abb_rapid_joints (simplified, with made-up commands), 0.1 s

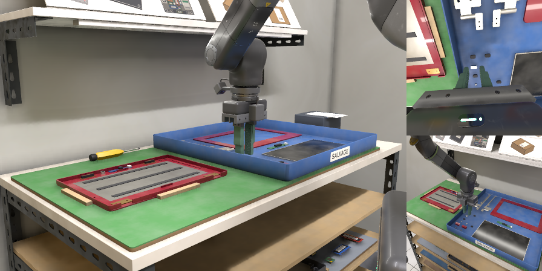R joints 31 50 83 0 46 -11, 475 -329 846, 0 0 -100, -35 -94 0, 25. Torso joints 462. Base. Camera 179 532 1064, 42 -89 -20, -91 -42 0
MoveAbsJ [31.4,50.3,83.4,0.2,46.4,-11.1], v10, fine, tool0;
g_MoveTo 24.7;
Set_torso [461.7];
Set_base [0.0,0.0,0.0];

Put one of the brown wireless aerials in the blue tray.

MoveAbsJ [30.4,49.7,79.2,0.2,51.2,-10.1], v200, fine, tool0;
Set_base [0.0,-0.1,0.0];
